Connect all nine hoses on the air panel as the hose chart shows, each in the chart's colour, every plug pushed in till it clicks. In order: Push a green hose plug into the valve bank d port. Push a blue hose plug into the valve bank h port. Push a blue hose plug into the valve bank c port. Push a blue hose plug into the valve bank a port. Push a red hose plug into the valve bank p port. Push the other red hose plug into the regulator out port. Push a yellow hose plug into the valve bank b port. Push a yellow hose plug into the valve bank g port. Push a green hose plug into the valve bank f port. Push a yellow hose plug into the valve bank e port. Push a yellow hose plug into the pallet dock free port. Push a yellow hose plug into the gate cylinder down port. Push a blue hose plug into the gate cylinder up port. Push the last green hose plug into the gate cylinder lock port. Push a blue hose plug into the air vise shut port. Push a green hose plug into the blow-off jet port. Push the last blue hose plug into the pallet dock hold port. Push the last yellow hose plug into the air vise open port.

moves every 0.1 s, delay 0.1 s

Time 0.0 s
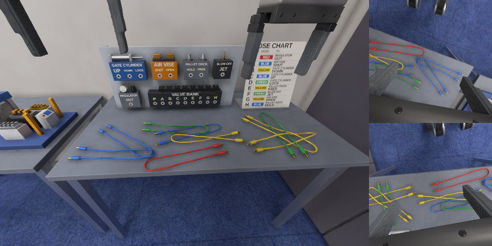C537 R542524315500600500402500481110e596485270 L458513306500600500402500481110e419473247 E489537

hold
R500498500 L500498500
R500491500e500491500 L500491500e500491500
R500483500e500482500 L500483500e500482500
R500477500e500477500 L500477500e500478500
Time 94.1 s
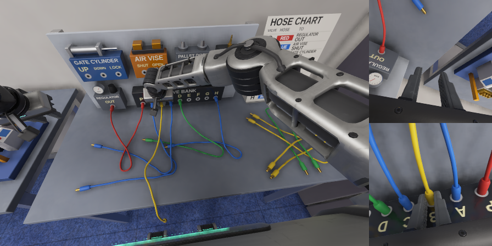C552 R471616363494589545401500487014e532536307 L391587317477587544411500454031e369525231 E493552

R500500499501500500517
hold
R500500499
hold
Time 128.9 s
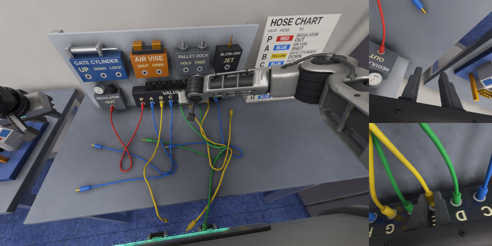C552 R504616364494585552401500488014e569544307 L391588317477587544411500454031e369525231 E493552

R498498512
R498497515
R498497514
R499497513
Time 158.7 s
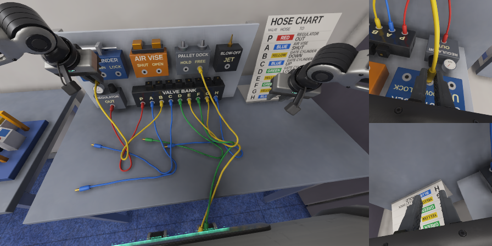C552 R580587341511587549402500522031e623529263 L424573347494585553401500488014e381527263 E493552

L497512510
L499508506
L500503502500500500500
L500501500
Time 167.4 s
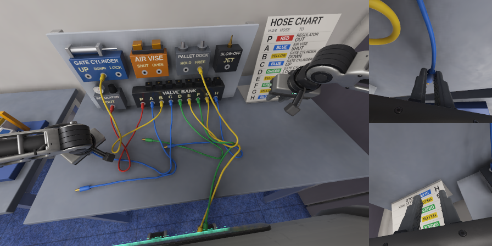C552 R580587341511587548402500522031e623529263 L408621301458586527446500416014e376545250 E493552

L493500457500494500500
L494499459499495500500
L494493468498497499500
L495485480498500497500
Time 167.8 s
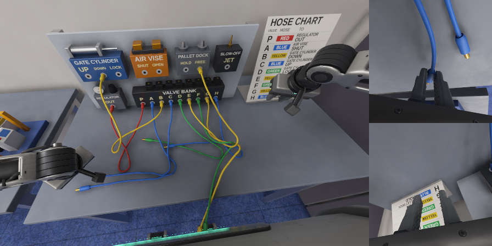C552 R580587341511587549402500522031e623529263 L405619283457587523452500412014e372543239 E493552

L496476496497504495500
L497468509496508494500
L498462520495512493500
L499459527495514493500
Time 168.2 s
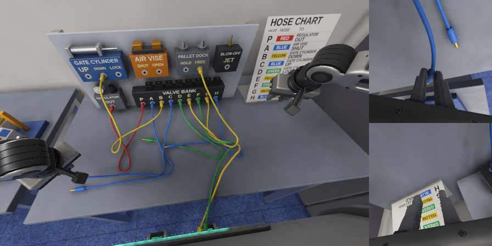C552 R580587341511587549402500522031e623529263 L404605288469592523440500420014e369535230 E493552

L500459530495515493500
L500459531495516495500
L501460533496516497500
L503462534498517498500
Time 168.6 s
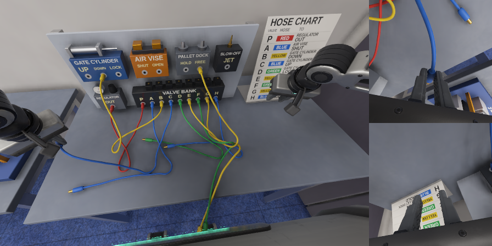C552 R580587341511587549402500522031e623529263 L404587302481595523423500436014e369532232 E493552

L504463535500517499500e503490522
L505464536502518501500e506490523
L507466538505519503500e506491522
L508469540508519504500e507493522
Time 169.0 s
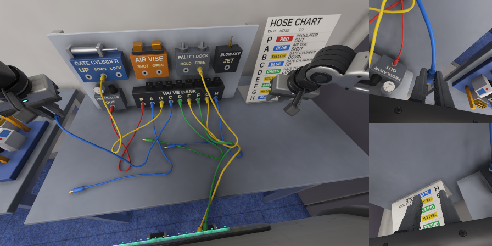C552 R580587341511587549402500522031e623529263 L406572318486594531409500459014e371528241 E493552

L509473541510519504500e506493518
L509479541512518504500
L508490540512515503500
L506502537510512502500
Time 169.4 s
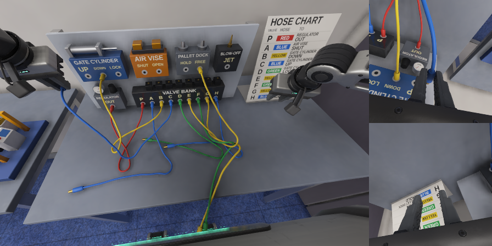C552 R580587341511587549402500522031e623529263 L410565333490588547402500480014e374526249 E493552

L502514532506507501500
L499521526503503500500
L499522520502501500500
L498519514
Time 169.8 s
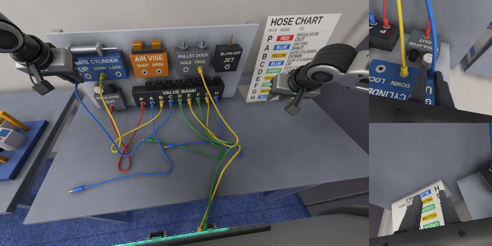C552 R580587341511587549402500522031e623529263 L410573346493585553401500487014e376529255 E493552

L498514508
L499508505
L500504502
hold
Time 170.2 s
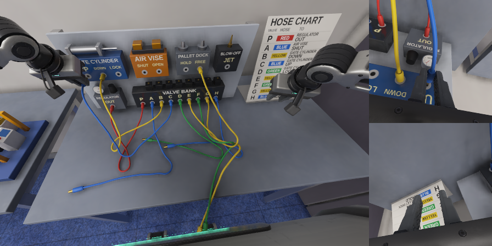C552 R580587341511587549402500522031e623529263 L410576348493585553401500487014e377531256 E493552

hold
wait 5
L500500502
L500500504
L500500506
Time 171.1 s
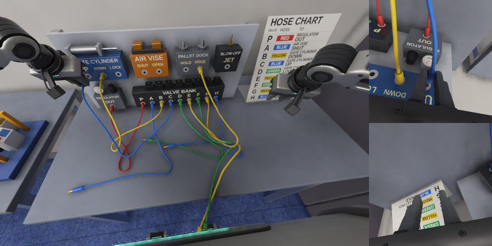C552 R580587341511587549402500522031e623529263 L409576348493585553401500487014e377531257 E493552

L499500507
L499500508
L499499509
L499498510
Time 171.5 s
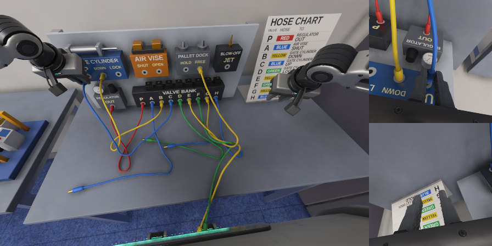C552 R580587341511587549402500522031e623529263 L409576351493585553401500487014e379531259 E493552

L498498512
L498498515
L498497514
L498497514
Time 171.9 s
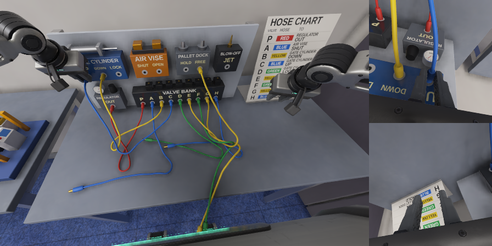C552 R580587342511587549402500522031e623529263 L409576355493586551401500487014e380531263 E493552

hold
hold
hold
L499498504
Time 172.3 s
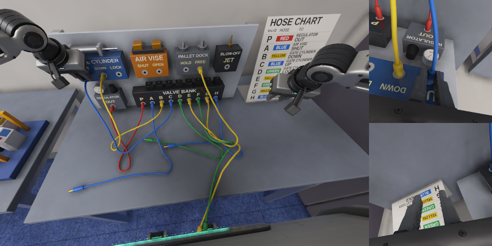C552 R580587342511587549402500522031e623529263 L409576355493586550401500487014e381531263 E493552

L500499499
L501499498
L501499499502500500517
L501499499
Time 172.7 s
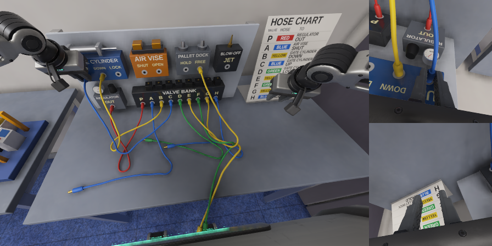C552 R580587341511587549402500522031e623529263 L409576354493584553401500487031e380531261 E493552

hold
hold
hold
hold
L500495495e497494496
